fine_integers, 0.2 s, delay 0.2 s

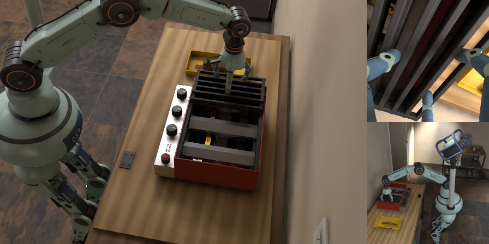R 605 210 1003, 0 1 -100, 0 100 1, 86, tips 0 -51 147, 44 24 147, -45 25 147. Base. Camera 634 -758 1954, -12 62 -77, 98 20 0
60491,20987,100263,31,31369,80,8552,0,-5079,14670,4423,2442,14651,-4454,2478,14671,0,0,0

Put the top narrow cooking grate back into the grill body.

60491,21014,99905,39,31377,3,7325,0,-4288,14630,3661,2173,14633,-3576,2058,14570,2,2,1
